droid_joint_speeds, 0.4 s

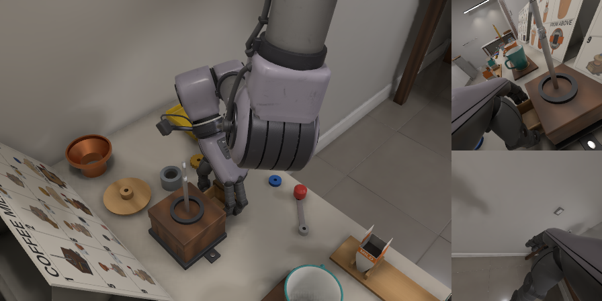R joints -43 117 121 20 -28 99, 487 -386 1170, 0 0 -100, 100 0 0, 96, tips 15 -12 123, 26 105 124, 5 106 125, -16 106 122, -40 102 103. L joints -16 9 87 24 -107 -140, 139 323 800, -11 14 -98, 80 60 0, 51, tips 15 -15 124, 23 -80 126, 5 -80 125, -12 -43 55, -28 -40 50. Torso joints 725. Base. Camera -375 383 1455, 70 -11 -70, -13 -99 2

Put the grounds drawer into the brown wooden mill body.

[0.00, 0.00, 0.00, 0.00, 0.00, 0.00, 0.00, 0.000, 0.000, 0.000, 0.000, 0.000, 0.000, 0.000, 0.000, 0.000, 0.000, 0.000, 0.000, 0.000, 0.000, 0.000, -0.01, 0.01, 0.00, 0.01, 0.00, 0.00, 0.45, -0.005, 0.054, 0.010, 0.002, -0.032, 0.004, 0.000, -0.029, 0.006, 0.000, 0.000, 0.000, 0.000, 0.000, 0.000, 0.000, 0.000, 0.000, 0.000]
